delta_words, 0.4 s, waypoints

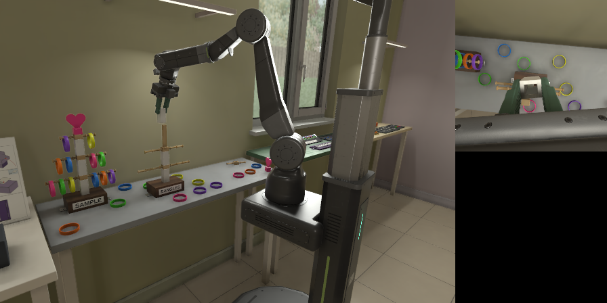R -287 157 1206, -27 94 22, 63 0 77, 28. Base. Camera 522, 1 27 96, 100 -3 0

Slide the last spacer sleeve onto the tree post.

R right 14 up 16 near 35 cw 10 close 28
